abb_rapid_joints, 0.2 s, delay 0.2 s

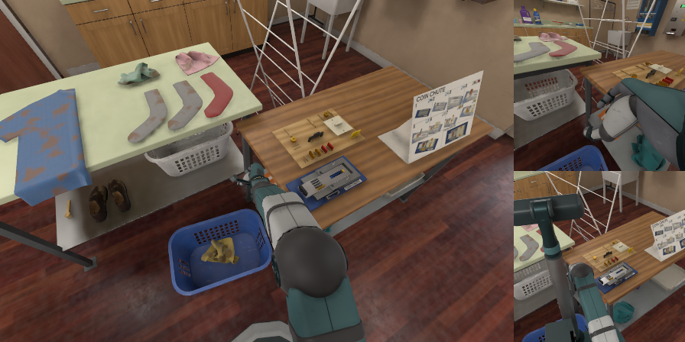R joints -97 61 79 -11 51, -61 736 90, -51 31 -80, 52 85 0, 30, tips 15 16 125, 15 78 125, 7 43 74. Torso joints 684. Base. Head 85 55. Camera -54 245 825, 5 57 -82, 100 -9 0
MoveAbsJ [-96.6,61.5,78.8,-10.6,50.8], vmax, fine, tool0;
g_MoveTo 29.6;
Set_thumb [14.9,15.8,124.5];
Set_index [15.0,77.7,125.4];
Set_middle [6.6,43.0,73.7];
Set_torso [684.4];
Set_base [0.0,0.0,0.0];
Set_head [84.9,54.9];

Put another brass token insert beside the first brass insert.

MoveAbsJ [-96.7,61.6,78.7,-10.5,50.8], vmax, fine, tool0;
g_MoveTo 30.0;
Set_thumb [15.0,15.5,124.5];
Set_index [15.3,77.6,125.4];
Set_middle [6.6,43.4,73.4];
Set_base [106.1,5.1,5.5];
Set_head [84.8,54.9];
